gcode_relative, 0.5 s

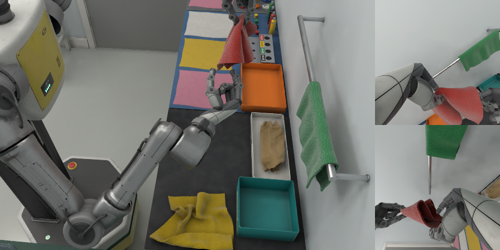R 650 -59 412, -13 88 45, 91 29 -30, 25, tips 14 22 134, 16 79 135, 7 47 80, -11 43 72. L 686 14 532, 13 0 -99, -99 1 -13, 0, tips 17 -39 134, 18 -59 135, 7 -48 68, -11 -47 61. Base. Camera 608 -766 1036, -5 64 -77, 100 7 0

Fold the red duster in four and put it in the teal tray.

T1 G91 G1 X-0.2 Y6.0 Z3.2 A0.0 B0.0 C0.0 S25.3
T2 M100 (thumb) 0.0 -1.0 0.0
